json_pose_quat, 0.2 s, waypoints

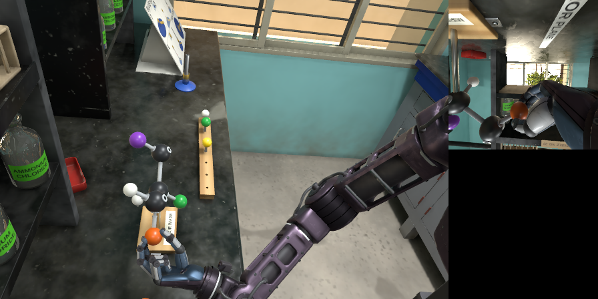R 537 -122 161, 54 -57 62, 84 35 -41, 24, tips 13 21 104, 20 59 105, 4 57 105, -8 36 47, -18 35 43. Base. Camera 466 238 727, -6 -75 -66, -99 -4 13
{"arm": {"position": [0.537, -0.122, 0.161], "rotation": [0.699, 0.054, 0.432, -0.567], "gripper": 0.024, "thumb": [0.013, 0.021, 0.104], "index": [0.020, 0.059, 0.105], "middle": [0.004, 0.057, 0.105], "ring": [-0.008, 0.036, 0.047], "little": [-0.018, 0.035, 0.043]}, "base": [0.000, 0.000, 0.000]}

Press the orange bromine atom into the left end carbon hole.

{"arm": {"position": [0.537, -0.133, 0.168], "rotation": [0.699, 0.056, 0.430, -0.569], "gripper": 0.010, "thumb": [0.017, 0.049, 0.093], "index": [0.018, 0.041, 0.100], "middle": [0.004, 0.044, 0.100]}}
